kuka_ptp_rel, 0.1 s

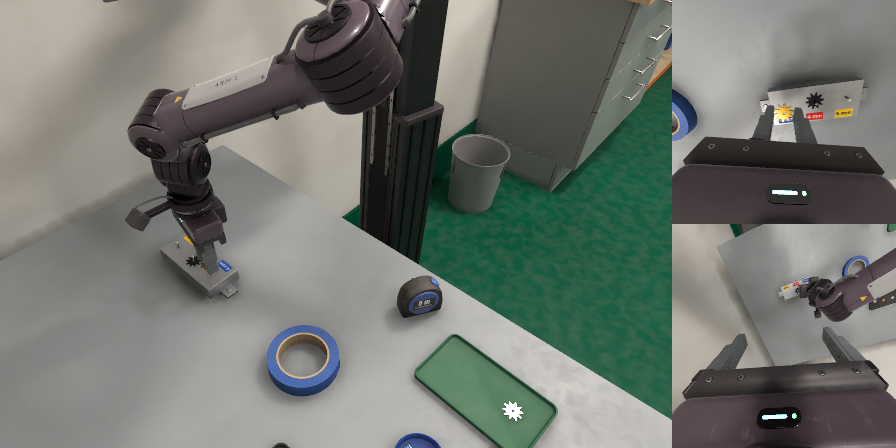R joints 153 -11 -137 84 -28 66 -164, 480 59 501, 0 0 -100, 0 100 0, 110. L joints 69 36 -102 85 -64 -15 -41, 457 176 66, -1 1 -100, 2 -100 -1, 28. Torso joints 873. Camera 608 806 715, -40 -61 -68, -83 55 0

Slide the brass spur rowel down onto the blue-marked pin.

L: PTP_REL {A1 -0.26, A2 -0.22, A3 -0.10, A4 -0.45, A5 0.31, A6 -0.03, A7 -0.23}
L: GRIP(0.0)
